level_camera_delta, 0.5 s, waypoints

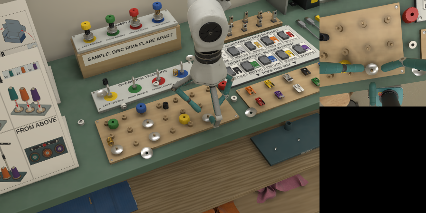R 64 730 685, 1 100 0, 95 -1 -32, 39, tips 0 -26 168, 22 13 168, -22 13 168. Base. Camera 732, -6 70 71, 100 9 0

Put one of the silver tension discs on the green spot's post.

R496503501501500501499t500500500i500500500m500500500 B500500500
